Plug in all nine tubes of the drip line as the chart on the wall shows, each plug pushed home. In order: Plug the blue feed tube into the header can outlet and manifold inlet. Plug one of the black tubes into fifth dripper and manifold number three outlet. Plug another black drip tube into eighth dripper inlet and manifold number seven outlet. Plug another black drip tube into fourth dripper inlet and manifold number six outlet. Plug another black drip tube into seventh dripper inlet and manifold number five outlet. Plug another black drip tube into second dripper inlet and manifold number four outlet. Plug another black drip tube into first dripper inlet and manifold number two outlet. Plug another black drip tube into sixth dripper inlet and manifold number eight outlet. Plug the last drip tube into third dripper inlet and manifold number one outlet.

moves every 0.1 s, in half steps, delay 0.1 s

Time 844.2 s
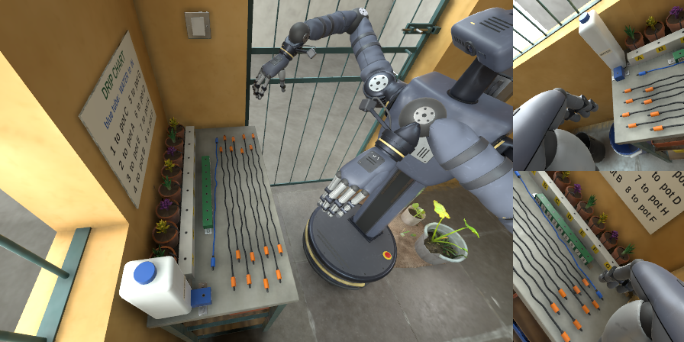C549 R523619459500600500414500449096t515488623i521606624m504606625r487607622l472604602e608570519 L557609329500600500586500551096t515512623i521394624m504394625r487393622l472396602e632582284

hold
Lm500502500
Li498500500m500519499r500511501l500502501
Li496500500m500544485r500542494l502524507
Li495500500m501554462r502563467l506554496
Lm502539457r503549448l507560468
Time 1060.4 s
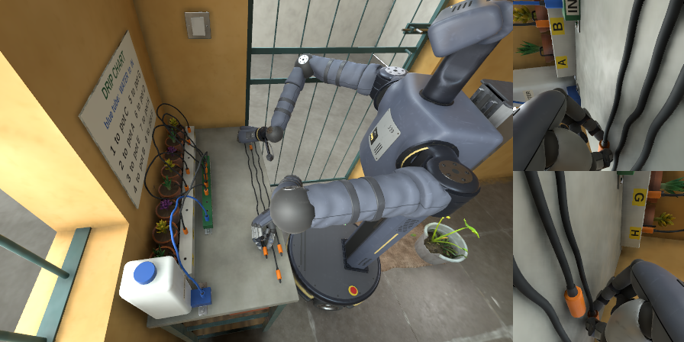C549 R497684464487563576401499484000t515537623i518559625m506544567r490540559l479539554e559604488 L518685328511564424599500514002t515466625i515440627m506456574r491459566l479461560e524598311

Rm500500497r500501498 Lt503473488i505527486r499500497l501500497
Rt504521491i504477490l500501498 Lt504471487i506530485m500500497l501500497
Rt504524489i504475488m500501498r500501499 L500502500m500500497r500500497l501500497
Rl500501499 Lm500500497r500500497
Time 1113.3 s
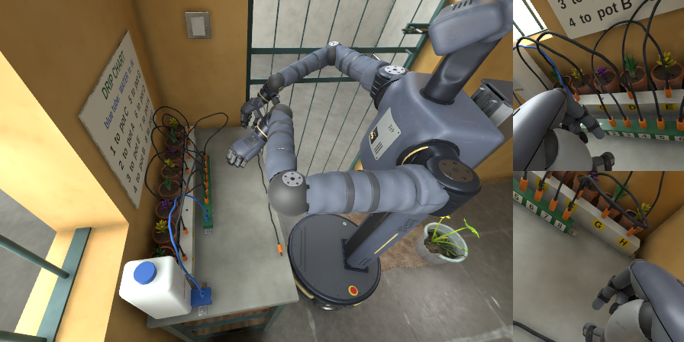C549 R503664461499600495401498486008t515530624i515563625m506544574r490541566l478539560e592600513 L492645384475596507575515565009t515470624i515437625m506456574r490460566l478461559e523594318

R507516500528500505500 L557506421469512480500e515412472
R507518500528498505500 L557506421468512479500e519412482
R508518501530498504500 L559504421468514479500e522414487
R508520501530498504500 L559508421469512480500e520438483
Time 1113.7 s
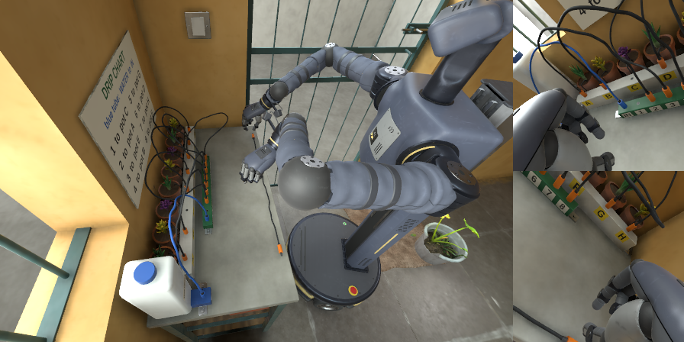C549 R504668462496598517401498485008t515530624i515563625m506544574r490541566l478539560e588601511 L505646366488598487583518553009t515470624i515437625m506456574r490460566l478461559e526575311

R507520500528498505500 L558512420469512480500e515470480
R508520501528500505500 L555524425469512480500e505498479
R508518501530500504500 L551538430470512482500e498512487
R507518503530498504500 L545558439470514482500e491526504
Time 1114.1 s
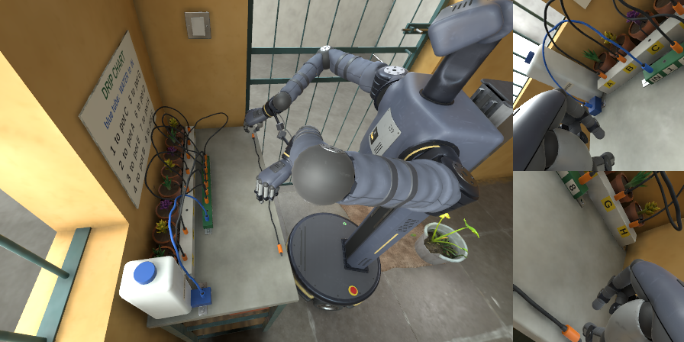C549 R505672463493593535401498484008t515530624i515563625m506544574r490541566l478539560e583603509 L517647351497595468589517542009t515470624i515437625m506456574r490460566l478461559e529567307

R508520501528498505500 L537574449469514480500e482542520
R510520503528500505500 L529582462469512480500e478554538
R510518503530500504500 L522584475470512482500e477560548
R507514503530498504500 L514576485473514482500e484558553
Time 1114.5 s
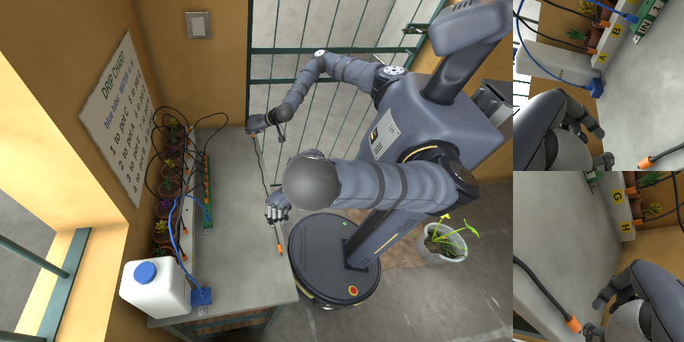C549 R507675464489583554402499483008t515530624i515563625m506544574r490541566l478539560e578607505 L526661337506585447595511529009t515470624i515437625m506456574r490460566l478461559e526576311

R506512501528498505500 L510562490473514482500
R506508501525500504500 L505544494474512484500
R504506499521500502500 L503528498479510488500e496536525
R502504499513500501500 L502516499488506494500e497526507
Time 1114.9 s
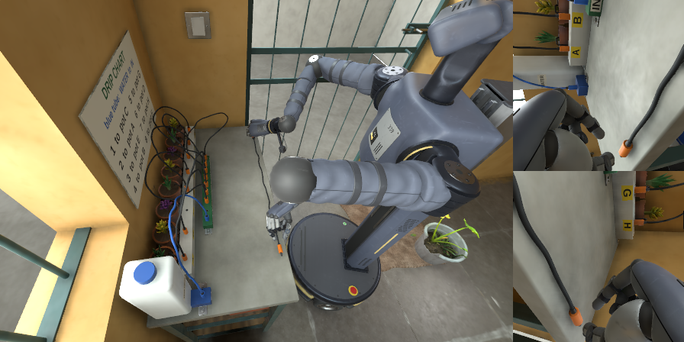C549 R509678466486568572402499482008t515530624i515563625m506544574r490541566l478539560e573610501 L530676333510568427599502516009t515470624i515437625m506456574r490460566l478461559e523587321

L502506499
hold
hold
R500512500500502500500 L501512492500496500500
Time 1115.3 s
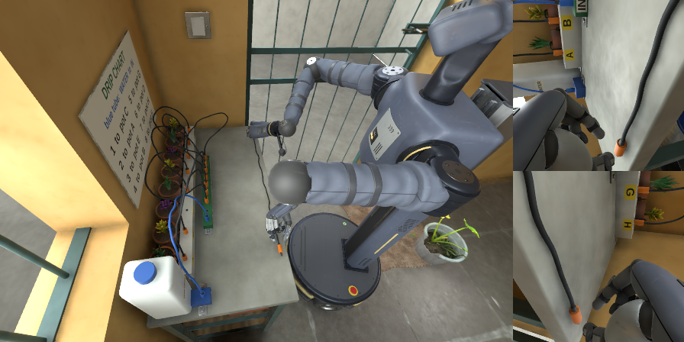C549 R509678466486563576402500482008t515530624i515563625m506544574r490541566l478539560e571611499 L530678332510564424599500514009t515470624i515437625m506456574r490460566l478461559e523590322

R500524500500504500500 L501524484500494500500
R499528498 L501526487
R499524498 L501522494
R500516500 L500516500
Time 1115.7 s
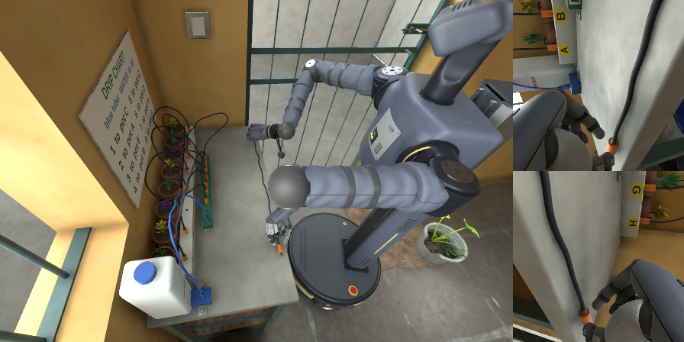C549 R509682466487563576401500484008t515530624i515563625m506544574r490541566l478539560e571614498 L530682330512564424599500516009t515470624i515437625m506456574r490460566l478461559e523593321

R501510502 L501510502
hold
L500502500
hold
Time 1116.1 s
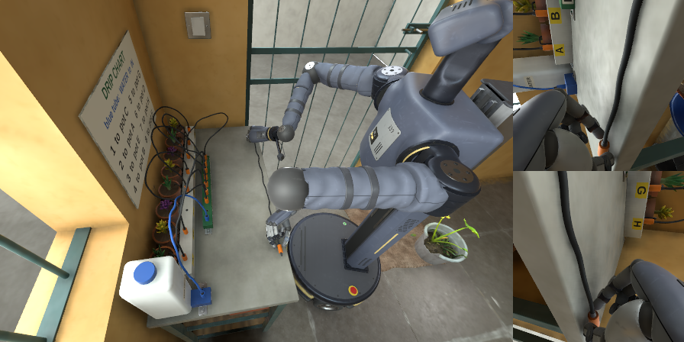C549 R509685466487563576401500483008t514531624i515564625m506544574r490541566l478539560e570615497 L530685330512564424599500516008t515470624i515437625m506456574r490460566l478461559e523596322

R500502500 Lt500499500i500501500
Rt501503500i501496500 Lt501490498i501510498m500500498r500500498l501500499
Lt502480494i503519493m500500497r500500497l501500497
Rt501504500i501495500 Lt503472488i505528487m500500497r500500497
Rt500504500i500494500 Lt503475489m500500497r500500497l501500497
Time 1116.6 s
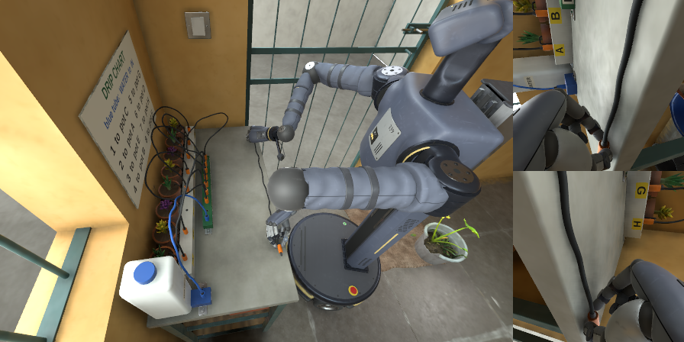C549 R508685466487563576401499483006t515532624i515563626m506544574r490541566l478539560e570615497 L530685330512564424599501516001t515465623i516441625m506456573r490460564l479461558e523596322

Ri501493500 Lm500500497r500500497
Rt500499500i500497499 Lm500500497r500500497l501499498
Rt501510497i502486495m500499499r500500499l501500499 Lt504476490m500500497r500500497l500500498
Rt503521492i505476490m500500497r500500497l501500497 Lm500500497l500500498
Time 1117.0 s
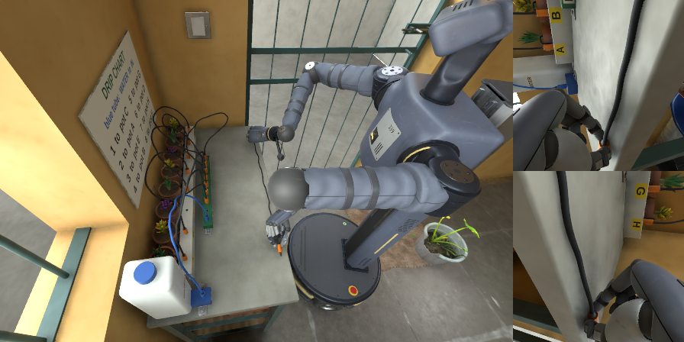C549 R508685465487563576401499483003t515534624i515561627m506544574r490541566l478539560e570615497 L530684330512564424599501516000t514463623i517441624m506456569r490460561l479461555e523595322

Rt504529487i506470485 Lm500500497r500499497l500500498
Rm500500497r500500497l501500497
Rt504528487i506470485m500500497r500500497 Lm500500497l500499499
Rm500500497l500500498
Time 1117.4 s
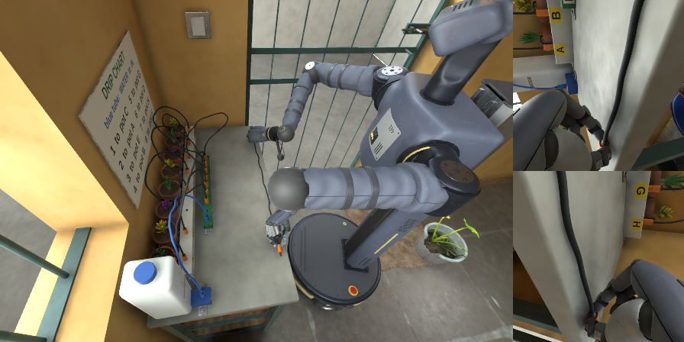C549 R508685465487563576401499483000t515536624i516558626m506544571r490541563l479539557e570615497 L530684330512564424599501516000t515463623i517441624m506456565r490459557l479460552e523596322

Rm500500497r500500497l500500498 Lm500499498r499499499l500499499
R501502502499500498500 L500500500502500499500
R501492502490502497500m500500497r500501497l500501498 L500490500510500500500
R501478502480502497500 L500478500518498502500t505476490r500498499l500499499
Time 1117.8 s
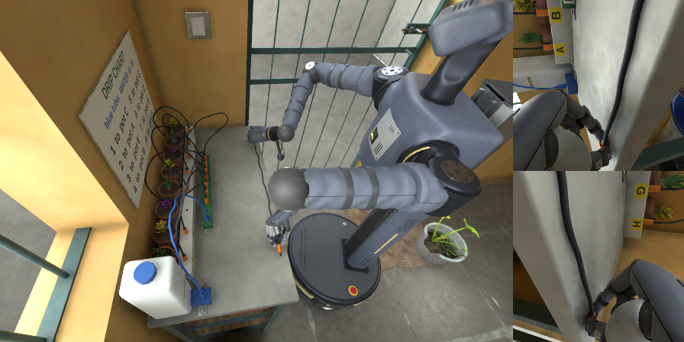C549 R508685466487564576401499483000t515536624i516558626m506544568r490540560l479539554e570615497 L530684330512564424599501516000t515463623i517441624m506455563r490458557l478459551e523595322

R501466502472504495500t504525489i505473487m500500497r500501498l500501498 L502468499527496503500t504483493i502519492
R500460503467504494500t502517494i503481492m500500497r500501498l500501498e532466531 L500464497532496507500t503491497i500511496
R497462502463506497500t502512496i502486495e535466532 L498464497535496507500t503492497
R493466500463506497500m500501498r499501499l500501499e535474529 L495468496533496506500
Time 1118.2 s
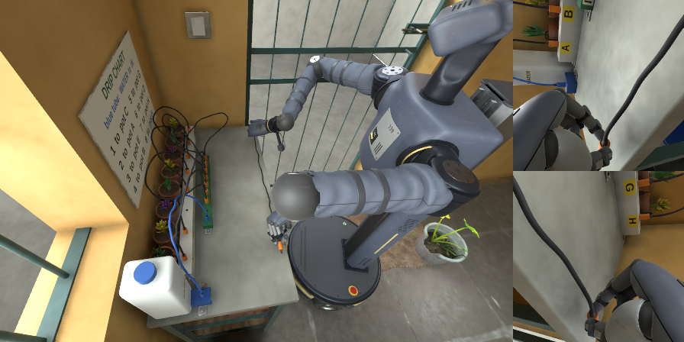C549 R509679466491578563401500486000t515536624i516558626m507544564r490542557l478541552e576610503 L530679330512577437598500518001t515464623i517441625m506455563r490457556l478458550e524588311

R486472500462506495500r499501499e528478522 L487472495532496507500t502490497i502510497e528476414
R477476499463506497500e520480515 L478476493533496509500e538496402
R470476496463506497500 L471478491533494509500e547506396
R468474496463506497500 L469476490532494511500e553514401
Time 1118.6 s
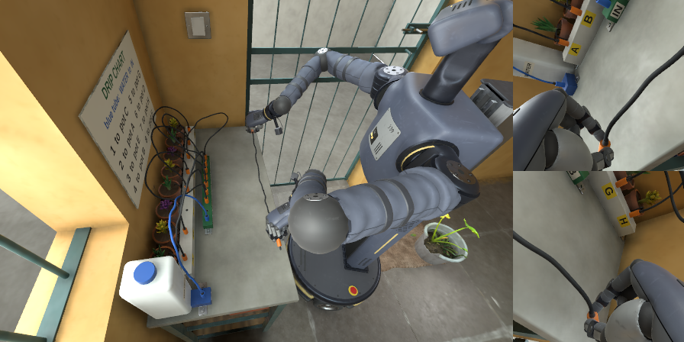C549 R506673465496592539400500491002t515535624i516558626m507545562r490543556l478542551e582604508 L527673330509591459598500522002t517465623i517441625m506455562r490457556l478458550e531582292

R473474497464506498500 L474472494532492514500t501489497i501512496e556526409
R480472497464506498500 L482472498530490515500e556536416
R485470496463504497500 L483472497530488515500t500488496i501513495e555530429
R485470493463504497500 L482470498530488515500t500489496i501511496
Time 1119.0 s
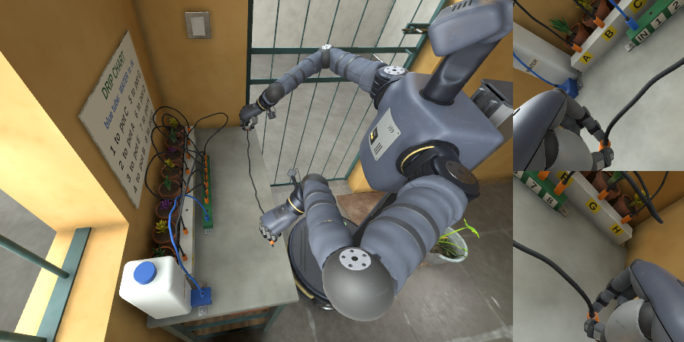C549 R501669463499599516400500495002t515535624i516558626m507545562r490543556l478542551e585602510 L522668330502598480596503527002t517465624i516441625m506455562r490457556l478458550e543587272

R485468489463504497500 L475468503532488514500i502511496
R484468484464502494500 L469466508534490513500
R485464479464500494500 L468464513532490511500
R489462471464498494500 L468462518531492510500
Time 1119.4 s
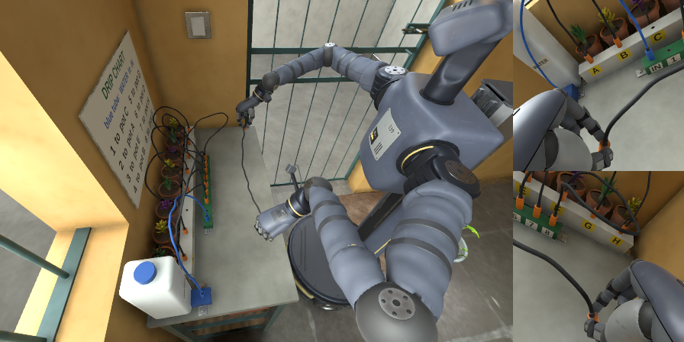C549 R497661459503599484400503497002t515535624i516558626m507545562r490543556l478542551e587600511 L516661332491599507592506538002t516465623i516441625m506455562r490457556l478458550e553589261

R492458464464496491500 L467458526533492509500
R494456457464496491500 L464454535533490509500
R497458451464498491500 L464456543532490507500
R503464449463498489500 L465462544532492504500e490490507
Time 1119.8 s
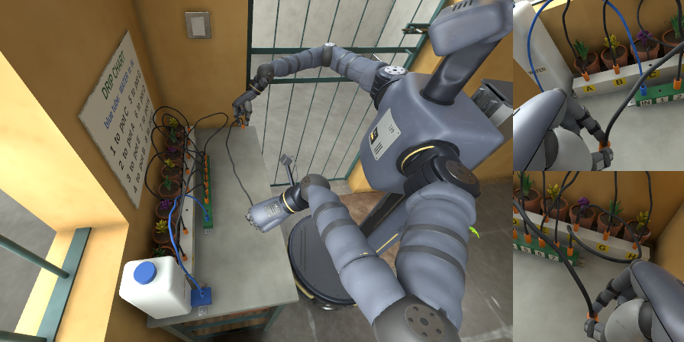C549 R495651450509591459400507494002t515535624i516558626m507545562r490543556l478542551e586601510 L508651338483594530589502545002t516465623i516441625m506455562r490457556l478458550e557589259

R504472450464498491500 L470470544532490504500e487494509
R503476452467498491500 L466476541532488504500e484500512
R492482447475498493500 L448480541522486504500e465500530
R477486440485498496500 L424484539511482502500e447490550
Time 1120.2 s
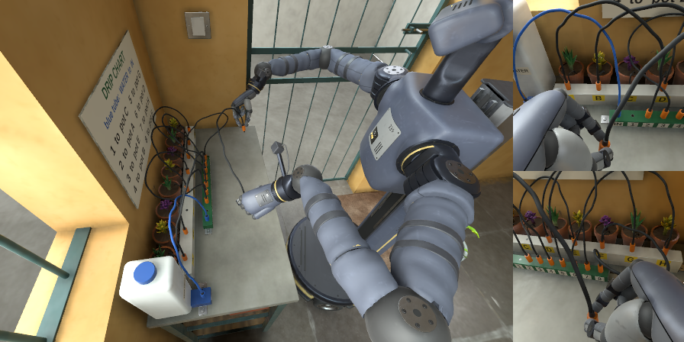C549 R496644438516576437401512490002t515535624i516558626m507545562r490543556l478542551e584603509 L500644348477584550586493551002t516465623i516441625m506455562r490457556l478458550e553588261

R461492444494498495500 L409494530503480500500e442490560
R450498457499500496500 L401502519498480501500e448496559
R447502464503502493500 L401516509496480505500t500486496i502514495e455508551
R449506470501502492500 L407534504497482510500t501483494i503517493e460522550
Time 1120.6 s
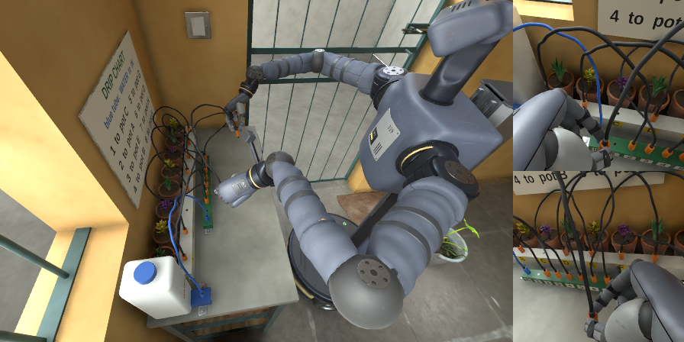C549 R488642427519571432402515488002t515535624i516558626m507545562r490543556l478542551e573605502 L481642355469581549578491563002t516465623i516441625m506455562r490457556l478458550e542586273

R451512476501500494500t502515495i503485494 L416552498496488512500t502480493i504520492e468530542
R456516482502500496500t501513496i503485495 L422566494496494512500t502478491i504522490e475536537
R462516488 L432566494498498511500t503475489i503525488
R469514490 L445562495499500508500t504473488i501527486
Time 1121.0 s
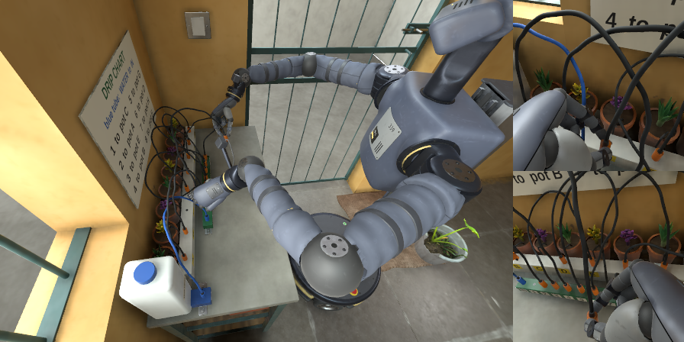C549 R478644421523570433403520488002t515535624i517558626m507545562r490543556l478542551e563605492 L461652355459580544572498570000t514464623i520442625m506455562r490457556l478458550e534592283

R478508493 L462544495
R487506495 L478526496i505527487
L492510499t505476490i504525489
Lt505484495i503517494
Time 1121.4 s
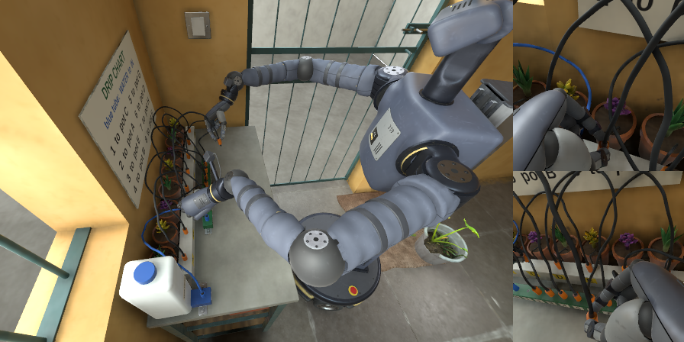C549 R472646420523571433403521489002t515535624i517558626m507545562r490543556l478542551e559607487 L452662354456579544572501570000t512464623i517442625m506455562r490457556l478458550e532599288

L500500500t504488497i501513496
hold
Lt504487496i501514495
Lt503486496
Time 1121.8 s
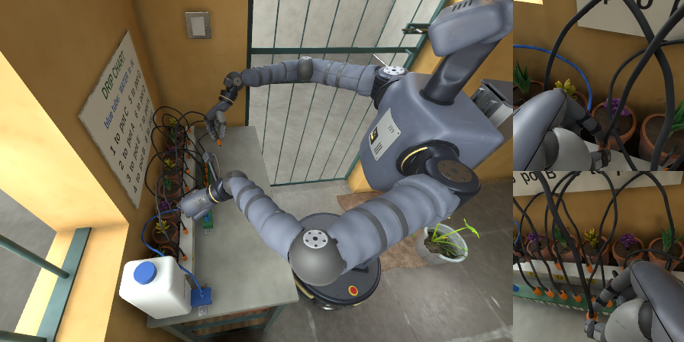C549 R472646420523571433403520489002t515535624i517558626m507545562r490543556l478542551e559607487 L451662354456579544572501570001t513465624i516442625m506455562r490457556l478458550e532599288

hold
L502500499
hold
hold
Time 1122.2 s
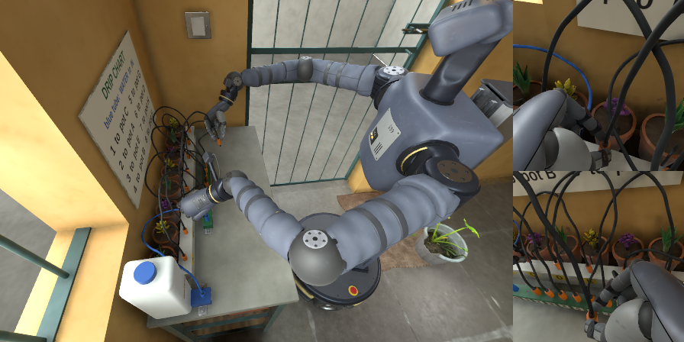C549 R472646420523571433403520489002t515535624i517558626m507545562r490543556l478542551e559607487 L451662354456579544572501570001t513465624i517442626m506455562r490457556l478458550e532599288

hold
L500500500
hold
hold
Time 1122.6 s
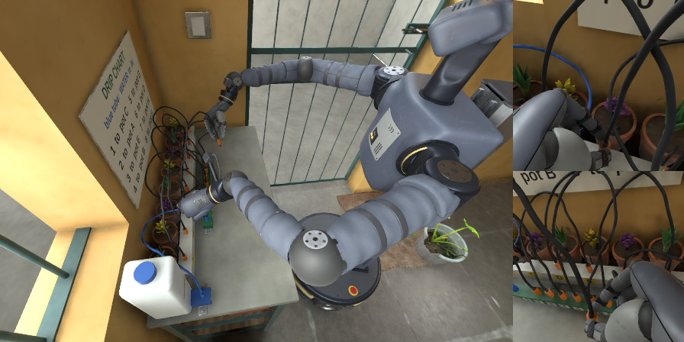C549 R472646420523571433403520489002t515535624i517558626m507545562r490543556l478542551e559607487 L451663354456579544572501570001t513465624i517442626m506455562r490457556l478458550e532599288

R529496479
R557490460e521482529
R560488457e518478526
R549490465t502517494i502482493
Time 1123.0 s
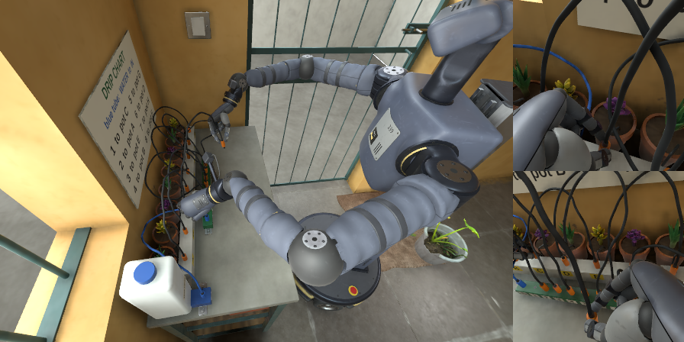C549 R476646416523571433403521489002t515535624i517558626m507545562r490543556l478542551e561605491 L451663354456579544572501570001t513465624i517442626m506455562r490457556l478458550e532599288

R527496479t502520493i502479491
Rt502514495i502485494
hold
hold
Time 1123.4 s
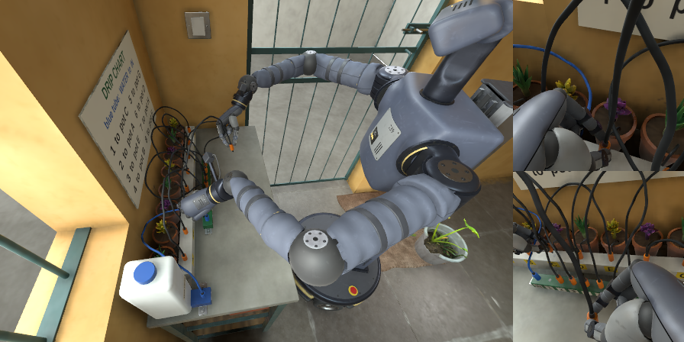C549 R485645410523571433403520489002t515535624i516558626m507545562r490543556l478542551e563603493 L451663354456579544572501570001t513465624i517442626m506455562r490457556l478458550e532599288

hold
hold
hold
hold
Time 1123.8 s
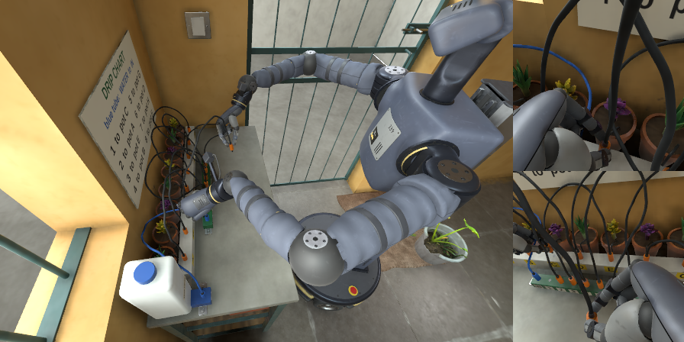C549 R485644410523571433403520489002t515535624i517558626m507545562r490543556l478542551e563603493 L451663354456579544572501570001t513465624i517442626m506455562r490457556l478458550e532599288

hold
hold
hold
hold
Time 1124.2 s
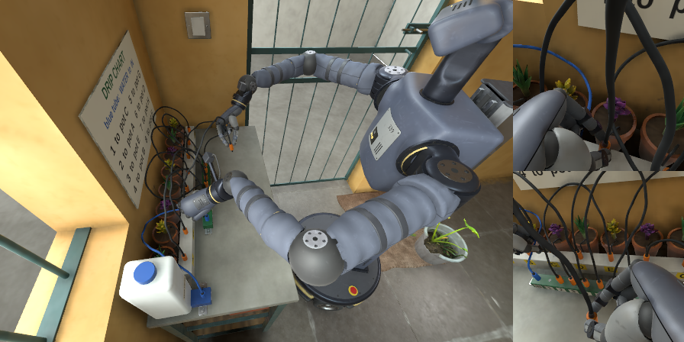C549 R485644410523571433403520489002t515535624i517558626m507545562r490543556l478542551e563603493 L451663354456579544572501570001t513465624i517442626m506455562r490457556l478458550e532599288

hold
hold
hold
hold
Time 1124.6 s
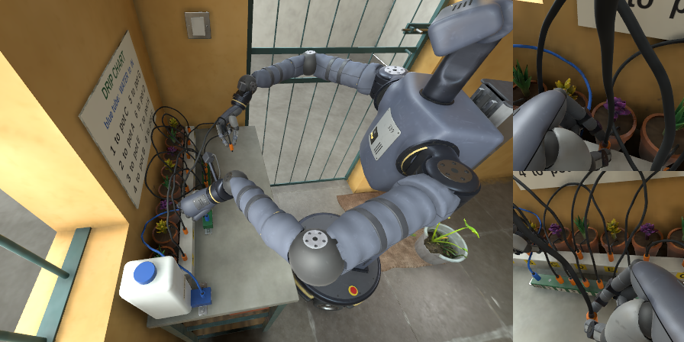C549 R485644410523571433403520489002t515535624i517558626m507545562r490543556l478542551e563603493 L451663354456579544572501570001t513465624i517442626m506455562r490457556l478458550e532599288

hold
hold
hold
R504500502500516500500
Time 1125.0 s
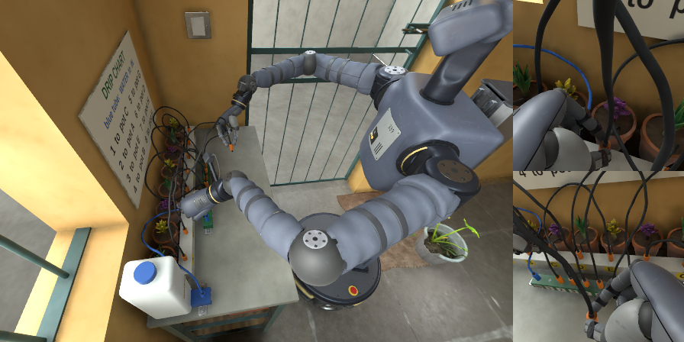C549 R485644410523571433403520489002t515535624i517558626m507545562r490543556l478542551e563603493 L451663354456579544572501570001t513465624i517442626m506455562r490457556l478458550e532599288

R507500503500530500500
R507498503500532500500
R506498501500528500500
R503500500500518500500
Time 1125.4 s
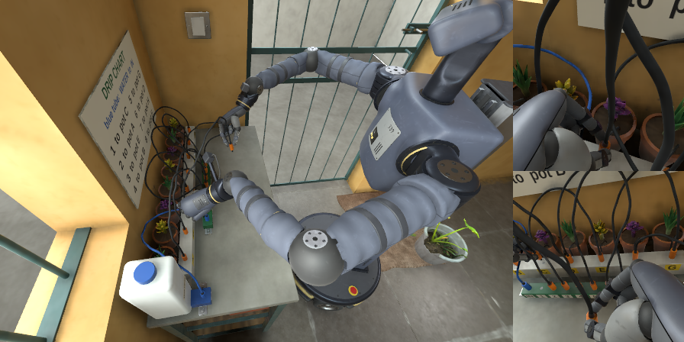C549 R485644411511571430402521505002t515535624i517558626m507545562r490543556l478542551e565600496 L451663354456579544572501570001t513465624i517442626m506455562r490457556l478458550e532599288

R502500499
Rt503515496
hold
hold
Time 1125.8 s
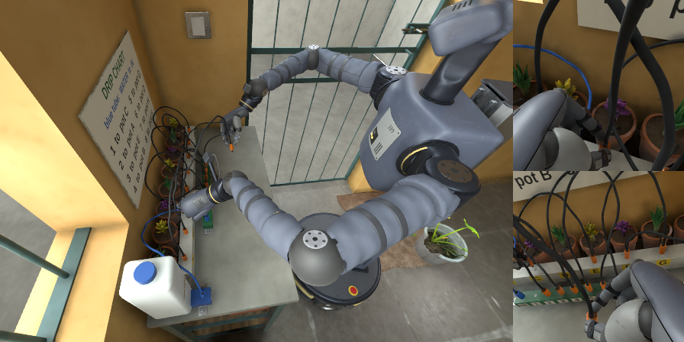C549 R485644411505571429403520513002t515534624i517558626m507545562r490543556l478542551e566599496 L451663354456579544572501570001t513465624i517442626m506455562r490457556l478458550e532599288

L500506503509500491500
L501512504514500485500
L500510500509500489500e498496501
Re500496500 L498506497
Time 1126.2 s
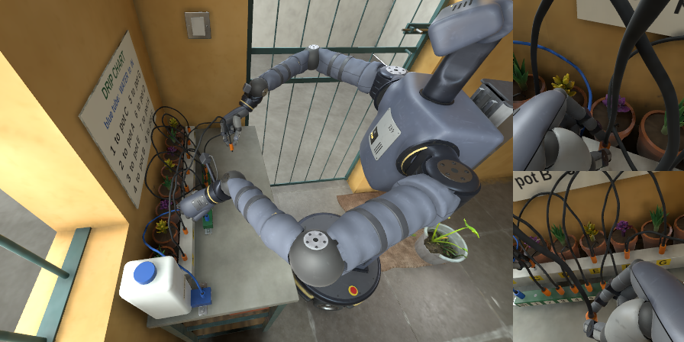C549 R485644411505571429403521513002t516534625i517558626m507545562r490543556l478542551e566599496 L451663355459578547572495570001t513465624i517442626m506455562r490457556l478458550e532599287

L498504497502500499500
L497506495
L499508496
R499500498 L500508500
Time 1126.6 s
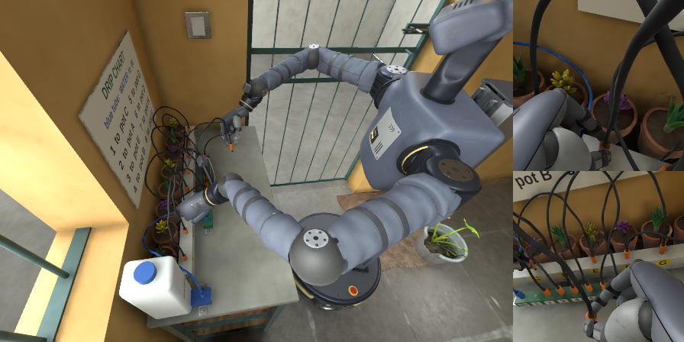C549 R485644411505571429403520513002t516534625i517558626m507545562r490543556l478542551e566598496 L451665354462578549571491569001t513465624i517442626m506455562r490457556l478458550e532598288

Lt503486495i501515495
Lt503483494i501518493
Lt504480492i503521491
Lt504476491i504523490
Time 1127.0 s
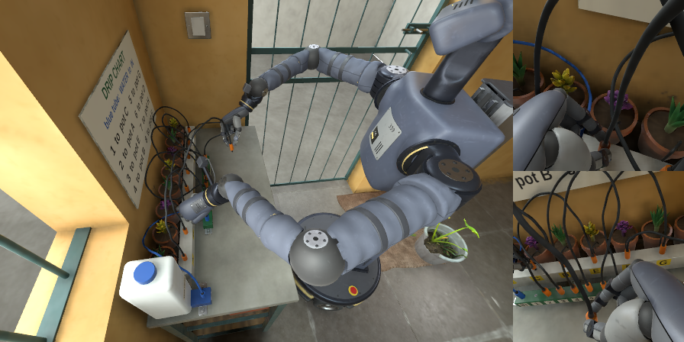C549 R485644411505571429403520513002t516534625i517558626m507545562r490543556l478542551e566598496 L451666354462578549571491569001t513465624i516442626m506455562r490457556l478458550e532599288

Lt505474489i504526488
Lt505472488i501528486
Lt505471487i503530485
hold
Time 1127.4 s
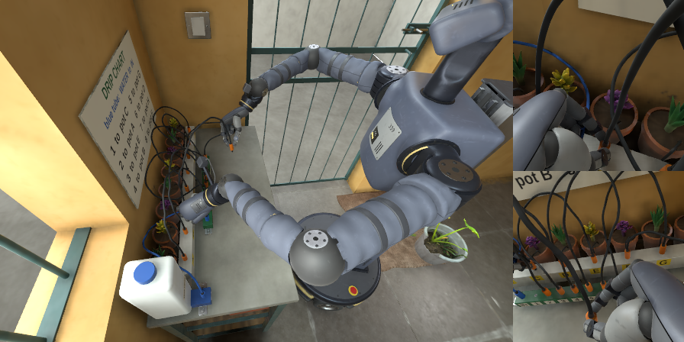C549 R485644411505571429403520513002t516534625i517558626m507545562r490543556l478542551e566598496 L451666354462578549571491569000t512464624i517442626m506455562r490457556l478458550e532599288

hold
L502510499t507467485i506532483
L503516498t507465483i507534481
L503520498t507465482i507535480
